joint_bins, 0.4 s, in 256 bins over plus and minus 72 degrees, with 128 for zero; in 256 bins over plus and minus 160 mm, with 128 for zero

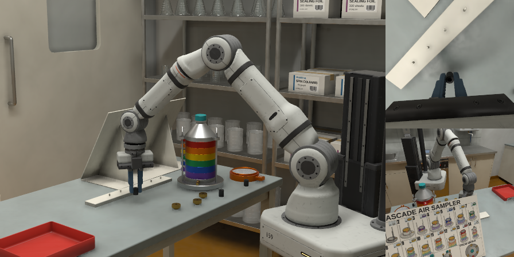R joints 57 39 94 0 47 50, 374 -482 42, 0 0 -100, -96 29 0, 16. Torso joints 430. Base. Camera 1144 1181 621, -50 -84 -20, -86 51 0

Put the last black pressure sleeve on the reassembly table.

128 131 128 129 125 128 21 128 128 128 128
